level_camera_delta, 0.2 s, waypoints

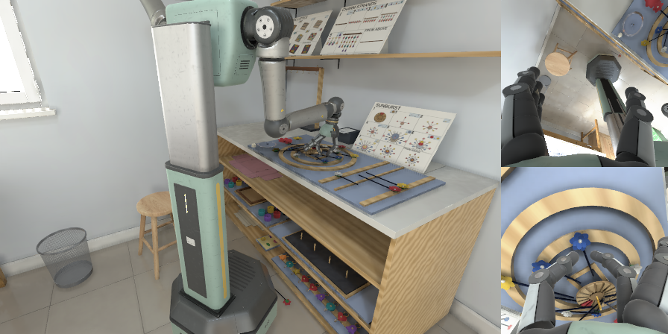R 362 436 1228, -12 99 -1, -99 -12 0, 17, tips 0 -18 145, 23 103 129, 0 17 147, -23 101 131. L -219 -7 1557, 0 100 0, 84 0 -54, 126, tips 0 76 145, 23 -74 147, 0 -74 147, -23 -74 147. Base. Camera 1308, -1 38 92, 100 2 0

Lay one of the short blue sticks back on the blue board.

R497508514501480500501t500500500i500500500m500500500r500502498 L500500500500500500500 B500500500
